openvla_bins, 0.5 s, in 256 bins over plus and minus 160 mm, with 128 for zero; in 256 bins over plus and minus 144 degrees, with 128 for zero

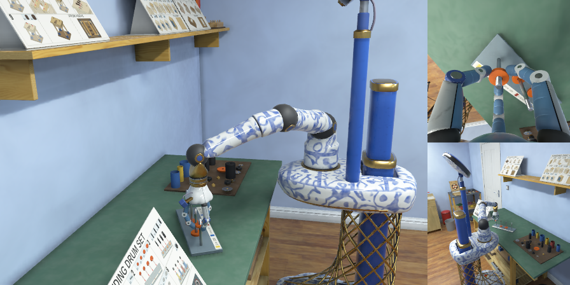R -47 282 1455, 3 96 29, -46 -24 85, 29, tips 0 -23 146, 20 11 146, -20 11 146. Base. Camera 772, -3 -96 -28

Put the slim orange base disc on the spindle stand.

129 171 140 128 128 128 25 128 128 128 128 128 128 128 128 128 128 128 128
